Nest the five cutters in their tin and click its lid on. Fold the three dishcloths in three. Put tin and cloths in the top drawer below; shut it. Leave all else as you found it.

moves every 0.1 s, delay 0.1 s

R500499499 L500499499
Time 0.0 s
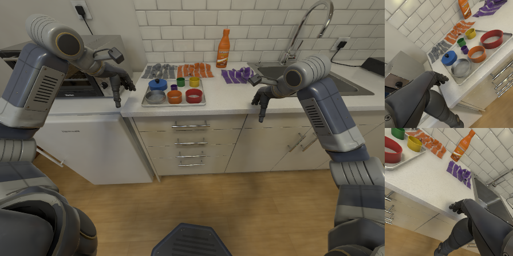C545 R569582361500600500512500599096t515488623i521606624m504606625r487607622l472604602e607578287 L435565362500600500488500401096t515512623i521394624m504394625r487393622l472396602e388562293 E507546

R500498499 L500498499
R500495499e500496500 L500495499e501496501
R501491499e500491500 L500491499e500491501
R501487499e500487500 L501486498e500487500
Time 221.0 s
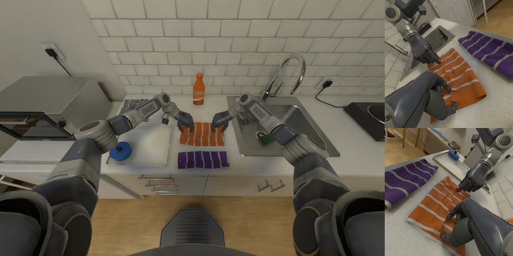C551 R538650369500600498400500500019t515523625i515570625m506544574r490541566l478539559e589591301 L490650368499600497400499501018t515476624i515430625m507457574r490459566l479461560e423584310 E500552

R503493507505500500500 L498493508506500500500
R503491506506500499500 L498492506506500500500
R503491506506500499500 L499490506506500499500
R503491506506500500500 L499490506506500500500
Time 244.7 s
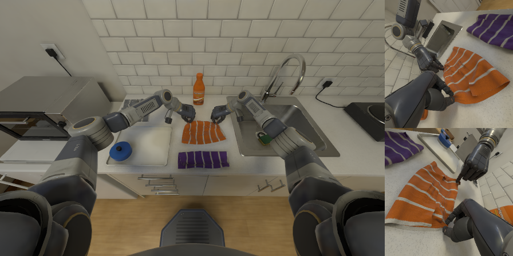C551 R538652386499599513400498508000t515536624i516556626m506544574r490540566l479539559e581589307 L494642380500597524400500501000t515460625i518445627m507455563r490457556l478458551e421581311 E500552

Rt500506500i500498500
Rt501507500
Rt501507499
Ri501495499
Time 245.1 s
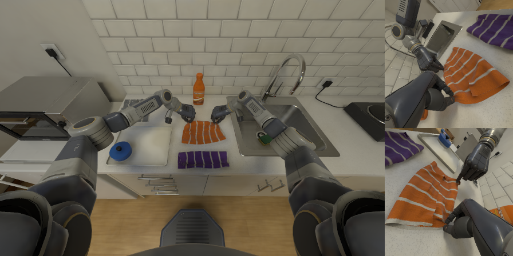C551 R538651386499599513400498508000t514541625i516557627m506544574r490540566l479539559e581589307 L494642380500597524400500501000t515460625i518445627m507455563r490457556l478458551e421581311 E500552

Rt502510496i502487496m500500499r500500499l500500499
Rt503517493i504480493m500500497r500500497l500500497
Rt503522490i504476489l501500497
Rm500500497r500500497
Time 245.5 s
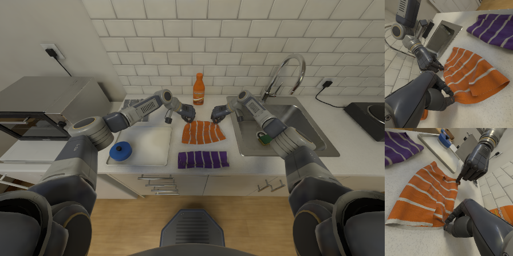C551 R538651386499599514400498508000t515542625i517556627m506544573r490540564l479539558e581589307 L494642380500597524400500501000t515460625i518445627m507455563r490457556l478458551e421581311 E500552

Rm500500497r500500497l501501498
Ri501477490m500500497l500500498
Rm500500497r500500497l500500498
Rm500500497l500500498
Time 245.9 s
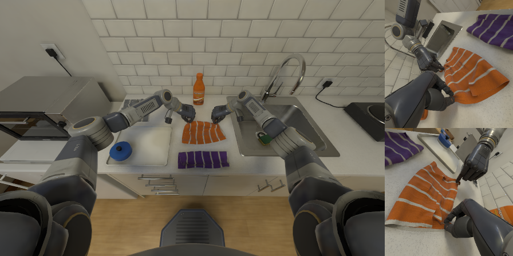C551 R538651386499599513400498508000t513544624i518555626m506544569r490540561l479540555e581589307 L494642380500597524400500501000t515460625i518445627m507455563r490457556l478458551e421581311 E500552

Rm500500497r500501497l500501498
Rm500500497l500501498
Rm500500497
Rm500501498r499501499l500501499
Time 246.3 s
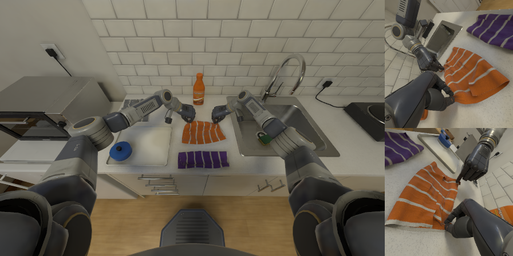C551 R538651386499599513400498508000t512544624i517555626m506544565r491541558l479540552e581589307 L494642380500597524400500501000t515460625i518445627m507455563r490457556l478458551e421581311 E500552

Rm500501498r499501499l500501499
hold
Rr500501499
R502502498
R502501498500499499500r500501499
R502498497501499499500
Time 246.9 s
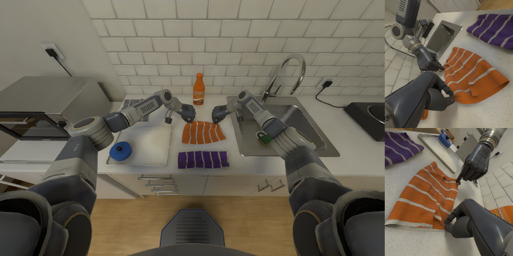C551 R538651386499599513400498508000t512544624i517555626m506545563r490542556l478542551e581589307 L494642380500597524400500501000t515460625i518445627m507455563r490457556l478458551e421581311 E500552

R501494496502498499500
R501491495
R501490495502498500500
R500490496502498500500
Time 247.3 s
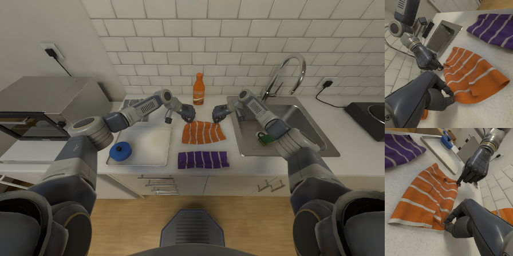C551 R538649385500599515400499506000t512544624i517555626m506545563r490543556l478542551e583589305 L494642380500597524400500501000t515460625i518445627m507455563r490457556l478458551e420581311 E500552

R500490496502498499500
R500490496502498499500e506494500
R500490496502498500500
R501491497502498500500
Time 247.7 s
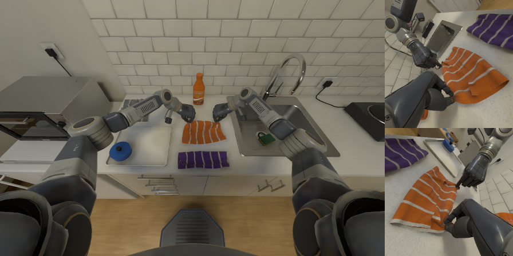C551 R538645384500598518400500502000t512544624i517555626m506545563r490543556l478542551e587588304 L494642380500597524400500501000t515460625i518445627m507455563r490457556l478458551e420580311 E500552

R500494497
R500496498
hold
hold
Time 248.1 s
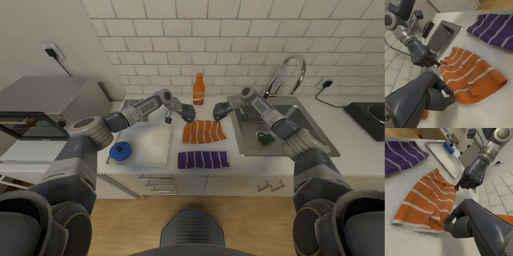C551 R538643383500598520400500501000t512544624i517555626m506545563r490543556l478542551e588587303 L494642380500597524400500501000t515460625i518445627m507455563r490457556l478458551e420581311 E500552

hold
R499494498501499500500 L499494499501500500500
R499488497502499500500 L499488500502500500500
R499481497504500500500 L499481501503500500500
R498475497505500500500 L499476500503500500500
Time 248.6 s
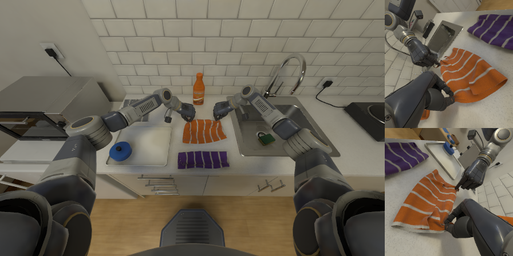C551 R538640383499598521400499500000t512544624i517555626m506545563r490543556l478542551e589587303 L494640380500597526400500501000t515460625i518445627m507455563r490457556l478458551e420579311 E500552

R498472497505500500500 L498472501503500500500e494486501
R498472497505500500500 L498472501503500500500e495484502
R498473498505500500500 L499472501504500500500e496486502
R498473499505500500500 L499473502504500500500e496487501
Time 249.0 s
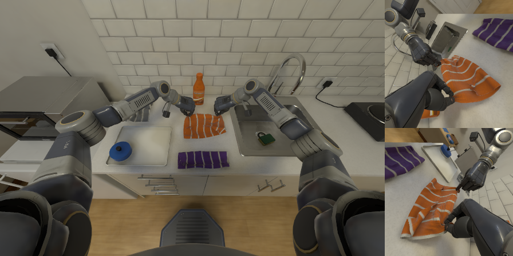C551 R538629383499596529400499500000t512544624i517555626m506545563r490543556l478542551e594585301 L493628381500595530400500501000t515460625i518445627m507455563r490457556l478458551e416574311 E500552

R499473500505500500500 L499473503504500500500e497487501
R499473502506500500500 L499473504504500500500e498487501
R499473504506500500500 L499473505505500500500
R499473505505500500500e501487504 L499474506506500500500
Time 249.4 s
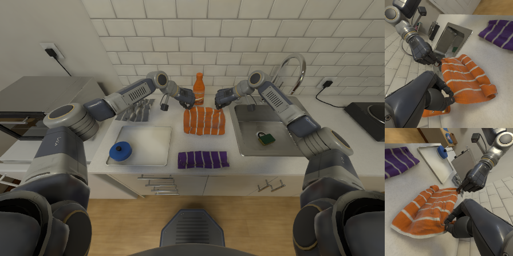C551 R537616384500593537400499500000t512544624i517555626m506545563r490543556l478542551e597581300 L493616383500593536400500500000t515460625i518445627m507455563r490457556l478458551e414567312 E500552

R498473506505500500500e500486505 L499474506506500500500
R498474506506500500500e500487505 L498473506505500500500
R499474506506500500500e499489505 L498474506505500500500
R500473507506500500500 L499474507506500500500
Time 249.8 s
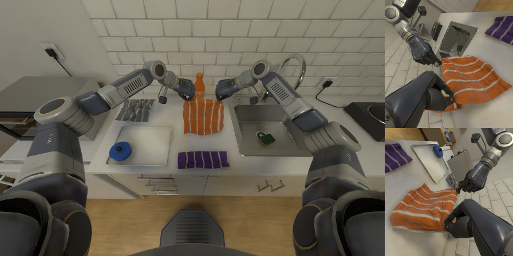C551 R536605387499590544400499500000t512544624i517555626m506545563r490543556l478542551e598575302 L493604387500590544400499501000t515460625i518445627m507455563r490457556l478458551e413562312 E500552

R499475508506500500500 L499475508506500500500
R499477510506500499500 L499477510507500500500
R499481513507500499500 L499481514508500500500
R499483517509500500500 L500484517508500499500
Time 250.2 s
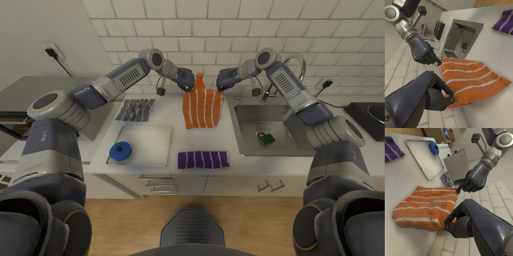C551 R536594392500585552400500500000t512544624i517555626m506545563r490543556l478542551e597571303 L492593392500585552400499501000t515460625i518445627m507455563r490457556l478458551e414558312 E500552

R500486520509500500500 L500486520509500499500e508497504
R500487521509500500500 L500487521510500500500
R500487521510500500500 L500487521510499500500
R500488520510501500500e491497507 L500488520509499500500
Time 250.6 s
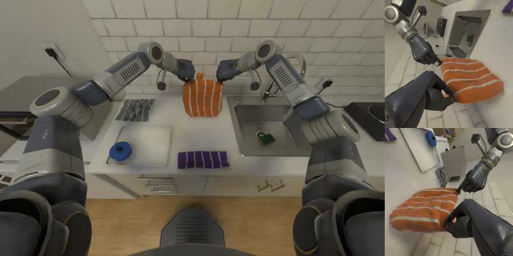C551 R536587401500578563400500500000t512544624i517554626m506545563r490543556l478542551e594569306 L492587401500577563400500501000t515460625i518445627m507455563r490457556l478458551e416556313 E500552

R499491515507500500500e493495505 L499491515507500500500
R500493510505500500500 L499493509505500500500
R500496504 L500496504
L499498500501500500500
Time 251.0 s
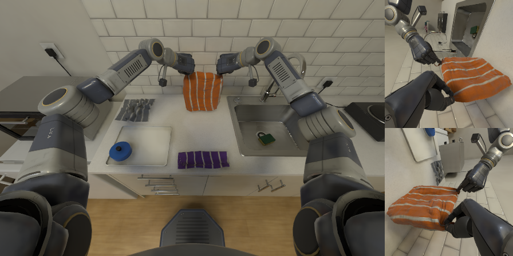C551 R536583409500570571400500500000t512544624i517554626m506545563r490543556l478542551e592568308 L492582409500570571400500500000t515460625i518445627m507455563r490457556l478458551e420557315 E500552

hold
hold
hold
hold
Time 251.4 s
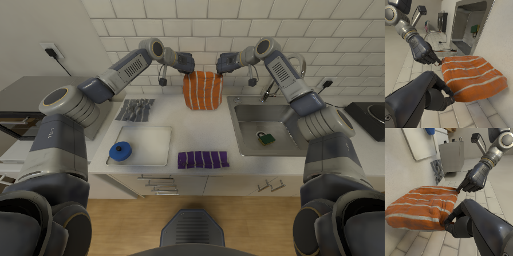C551 R536582410500570571400500500000t512544624i517554626m506545563r490543556l478542551e591568308 L492582410500570572400500500000t515460625i518445627m507455563r490457556l478458551e420557315 E500552

hold
L499500498
hold
hold
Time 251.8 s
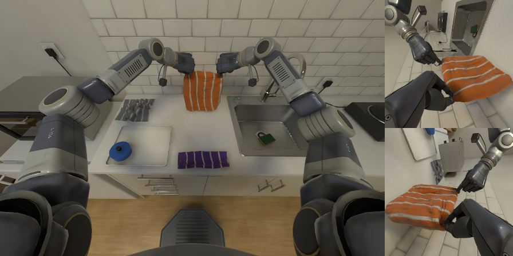C551 R536582410500570571400500500000t512544624i517554626m506545563r490543556l478542551e591568308 L492582409500570572400500500000t515460625i518445627m507455563r490457556l478458551e420557315 E500552

hold
hold
hold
hold
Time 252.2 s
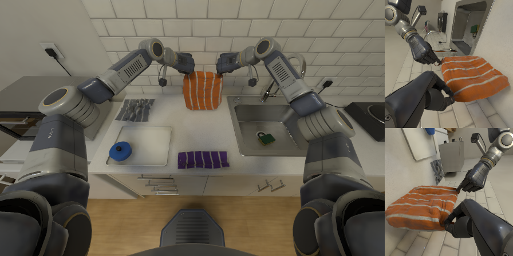C551 R536582410500570571400500500000t512544624i517554626m506545563r490543556l478542551e591568308 L492582409500570572400500500000t515460625i518445627m507455563r490457556l478458551e420557315 E500552

hold
hold
hold
hold
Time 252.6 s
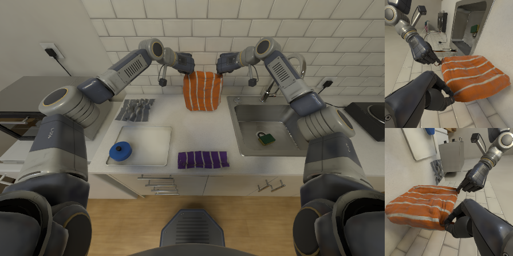C551 R536582410500570571400500500000t512544624i517554626m506545563r490543556l478542551e591568308 L492582409500570572400500500000t515460625i518445627m507455563r490457556l478458551e420557315 E500552

hold
hold
hold
hold
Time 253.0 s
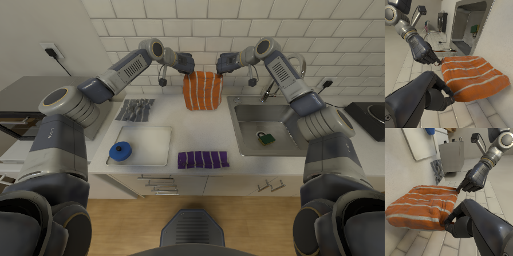C551 R536582410500570571400500500000t512544624i517554626m506545563r490543556l478542551e591568308 L492582409500570572400500500000t515460625i518445627m507455563r490457556l478458551e420557315 E500552

hold
hold
hold
hold
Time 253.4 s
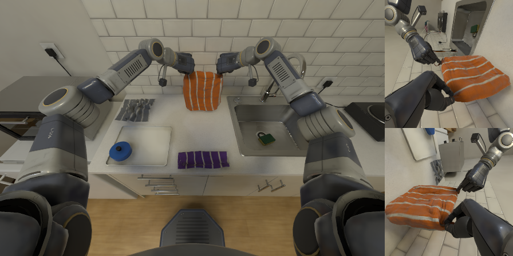C551 R536582410500570571400500500000t512544624i517554626m506545563r490543556l478542551e591568308 L492582409500570572400500500000t515460625i518445627m507455563r490457556l478458551e420557315 E500552

hold
hold
hold
hold
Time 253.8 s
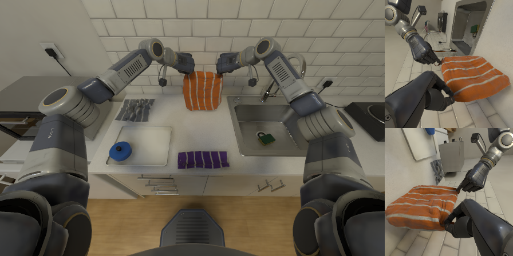C551 R536582410500570571400500500000t512544624i517554626m506545563r490543556l478542551e591568308 L492582409500570572400500500000t515460625i518445627m507455563r490457556l478458551e420557315 E500552

hold
hold
hold
hold
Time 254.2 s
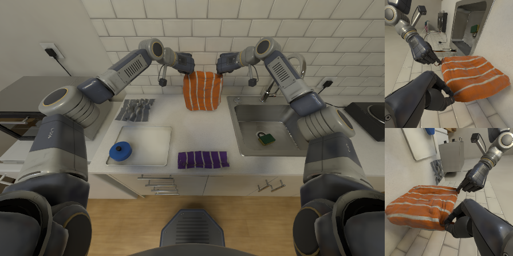C551 R536582410500570571400500500000t512544624i517554626m506545563r490543556l478542551e591568308 L492582409500570572400500500000t515460625i518445627m507455563r490457556l478458551e420557315 E500552

hold
hold
hold
hold
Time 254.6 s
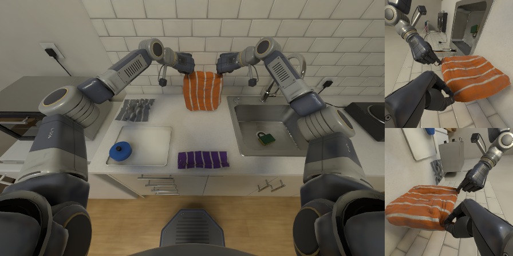C551 R536582410500570571400500500000t512544624i517554626m506545563r490543556l478542551e591568308 L492582409500570572400500500000t515460625i518445627m507455563r490457556l478458551e420557315 E500552

hold
hold
hold
hold
hold
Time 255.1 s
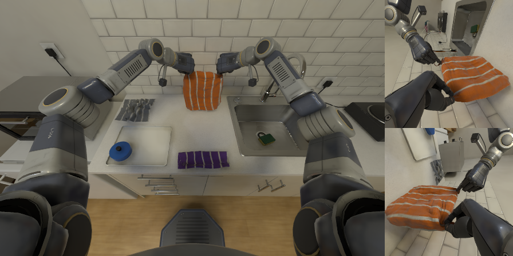C551 R536582410500570571400500500000t512544624i517554626m506545563r490543556l478542551e591568308 L492582409500570572400500500000t515460625i518445627m507455563r490457556l478458551e420557315 E500552

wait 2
R499503498 L500503497
R499508496499500500500 L499508496499500500500
R499513494498500500500 L498514495497500500500
R498517493497500500500 L499517493497500500500
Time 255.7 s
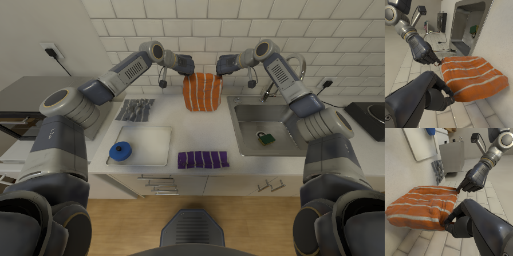C551 R536585409500571571400500500000t512544624i517554626m506545563r490543556l478542551e592569308 L492585409500571571400500500000t515460625i518445627m507455563r490457556l478458551e419558315 E500552

R499517490497500500500 L499517490497500500500
R499515487497500500500 L499515486497500500500e494505497
R499511483497500500500 L499511482497500500500e491500496
R499508479497500500500 L499508480497500500500
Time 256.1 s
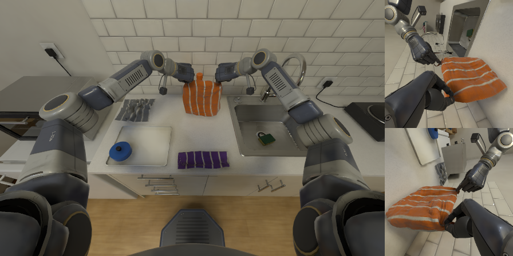C551 R536593404500574567400499500000t512544624i517554626m506545563r490543556l478542551e593573306 L492593404500574567400500500000t515460625i518445627m507455563r490457556l478458551e417561313 E500552

R499507478498500500500 L499506478498500500500
R499507478498500500500 L499507478498500500500
R499507479497500500500e509503491 L499507479497500500500
R499507479497500499500 L499507479497500500500
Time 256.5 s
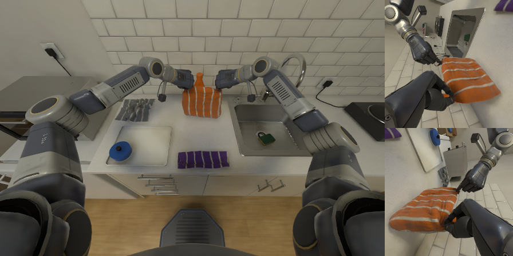C551 R535596396500576565400499500000t512544624i517554626m506545563r490543556l478542551e598577301 L492596396500576565400500500000t515460625i518445627m507455563r490457556l478458551e411561311 E500552

R499507478497500500500 L499507478497500500500
R499507478497500500500 L499507478497500500500
R500506478497500500500 L499507478497500500500
R500507478 L499507478497500500500e491499494
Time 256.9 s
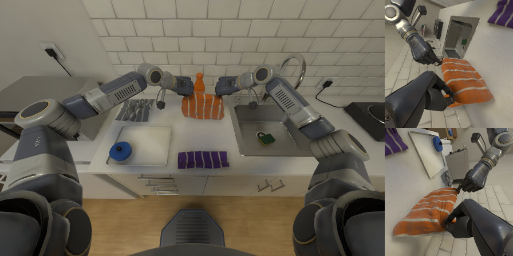C551 R535600386500579561400500500000t512544624i517554626m506545563r490543556l478542551e602579297 L491600386500579561400500500000t515460625i518445627m507455563r490457556l478458551e406562308 E500552

R499507479498500500500 L500507478e491498494
R499507479497500500500e507503491 L499506479498500500500e493500494
R499507478e507503490 L499507479498500500500e493501495
R499507478498500500500 L500507478498500500500e494502495
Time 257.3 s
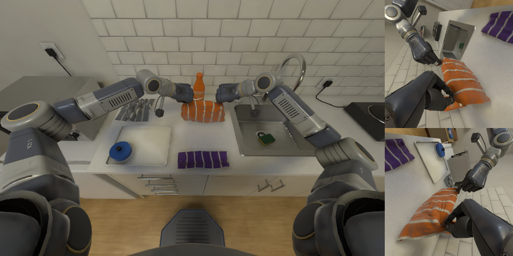C551 R535603377500581558400500501000t512544624i517554626m506545563r490543556l478542551e606582292 L491603377500581558400500500000t515460625i518445627m507455563r490457556l478458551e402561305 E500552

R500507478498500500500 L499507478498500500500e494501495
R500507479498500500500 L499507478498500500500e494500495
R499507479497500500500 L499507478498500500500e493501494
R500506479 L500507478497500500500e494500495
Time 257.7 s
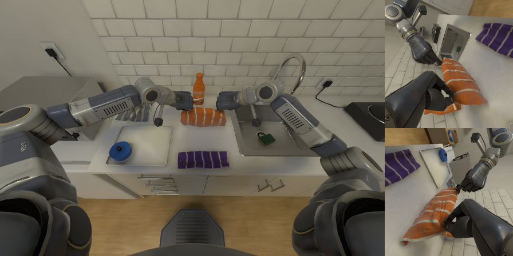C551 R535607367500583556400499501000t512544624i517554626m506545563r490543556l478542551e609585286 L491607367500583556400500500000t515460625i518445627m507455563r490457556l478458551e398561302 E500552

R500507478498500500500 L500507479
R499508478498500500500 L499508479498500500500
R499508480498500500500 L499509479498500500500
R500511481498499500500 L499510481498500500500
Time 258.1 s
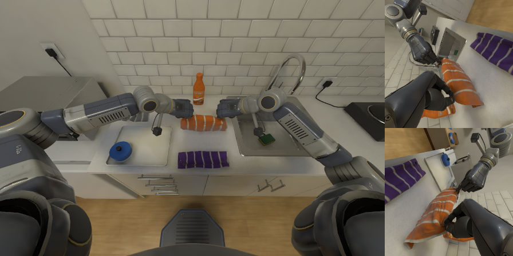C551 R535610358500584554400499501000t512544624i517554626m506545563r490543556l478542551e611588280 L491611358500585553400500500000t515460625i518445627m507455563r490457556l478458551e396562300 E500552

R500513483498499500500 L500513483
R500515485498500499500 L500516484498500500500
R499516485 L500516486
R499517485499500500500e501508488 L500517486e499507497
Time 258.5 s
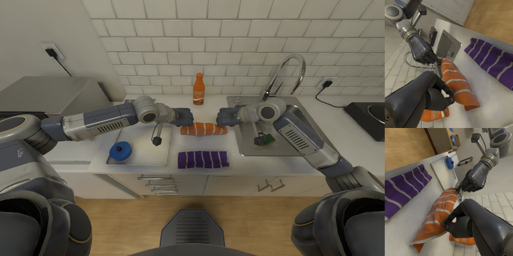C551 R535617351500586551400500500000t512544624i517554626m506545563r490543556l478542551e612592275 L491617351500586551400500500000t515460625i518445627m507455563r490457556l478458551e394565297 E500552

R500517486 L500517486499500500500
R500517486499500500500 L500517485
R500517486498500500500 L499517486499500500500
R499517486 L499517486
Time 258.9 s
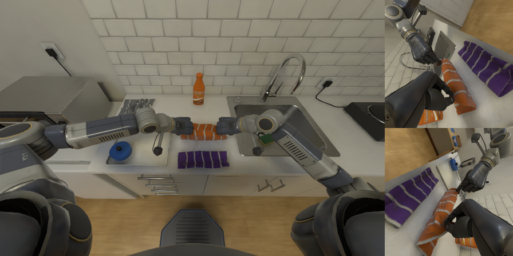C551 R535625345500587550400500500000t512544624i517554626m506545563r490543556l478542551e612596268 L491625345500587550400500500000t515460625i518445627m507455563r490457556l478458551e393569296 E500552

R499517486499500500500 L500517486499500501500
R500516487499500500500 L500516486498500501500
R500513490499500500500 L500513489
R500508493 L499509493
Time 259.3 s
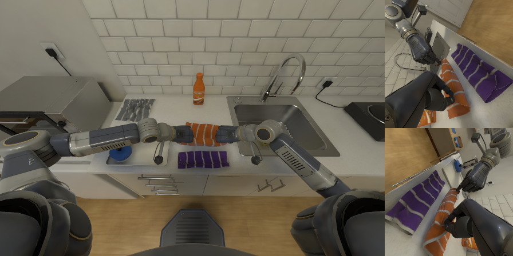C551 R535632340500587549400500500000t512544624i517554626m506545563r490543556l478542551e611600262 L491632340499588548400499500000t515460625i518445627m507455563r490457556l478458551e392575293 E500552

R500503496 L499504496
hold
hold
R500500499
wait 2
R501500499
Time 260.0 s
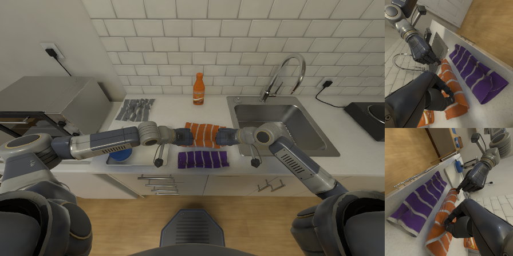C551 R535634339500588548400500500000t512544624i517554626m506545563r490543556l478542551e611602260 L491634338499588548400499500000t515460625i518445627m507455563r490457556l478458551e392577292 E500552

hold
hold
hold
R500500502499500500500 L500500503499500500500
R500502506497500500500 L500502508498500500500
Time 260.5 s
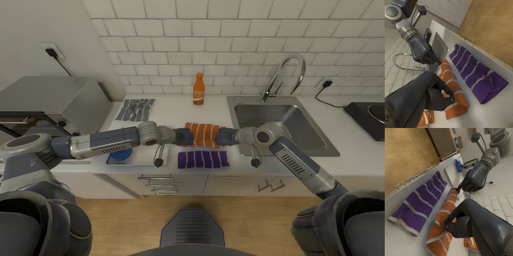C551 R535634339500588548400500500000t512544624i517554626m506545563r490543556l478542551e611602260 L491634338499588548400499500000t515460625i518445627m507455563r490457556l478458551e392577292 E500552

R500504511495500500500 L500503514496500500500
R501505514494500500500 L500504519495500500500
R501506515494500500500 L501504521495500499500e509489513
R501507515493500500500 L501505520494500500500
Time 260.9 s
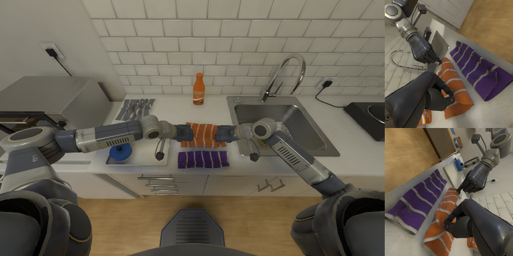C551 R535636342500590543400500500000t512544624i517554626m506545563r490543556l478542551e610600266 L491635343499590544400499500000t515460625i518445627m507455563r490457556l478458551e395574296 E500552

R501508513492500500500 L501507519493500500500
R501510511491500500500 L501510518492500500500
R501512510491500500500e494493521 L501512517491500500500t502482494i501519493
R501513509491500500500 L501513515490500500500t502484494i501518493
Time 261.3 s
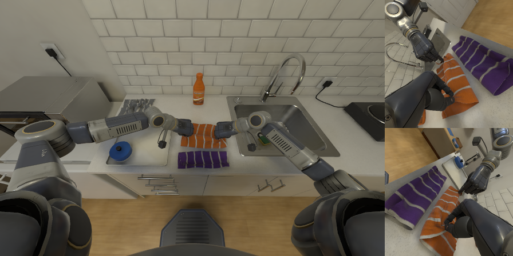C551 R536641349500595530400499500000t512544624i517554626m506545563r490543556l478542551e607598275 L491639353500595532400499500000t515460625i518445627m507455563r490457556l478458551e400574301 E500552

R502514507490500500500 L501515513489500500500
R501514505490500500500 L500516511489500500500t503480493i503520493
R501511503492500500500 L499513507491500500500t504477491i504522491
R501507501495500499500 L499509503494500500500t504474490i504526489
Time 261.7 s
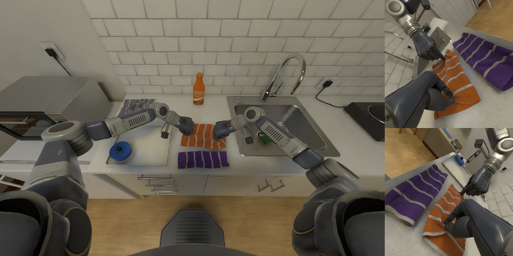C551 R536647352499599515400499500000t512544624i517554626m506545563r490543556l478542551e604596283 L492646359500599516400500500000t514461625i517446626m507455563r490457556l478458551e408579305 E500552

L499504500497500500500t503478491i501522490
R500500498500500500500 Lt505475490i504525489
Lt506473488i506528487
Lt506471487i506531485
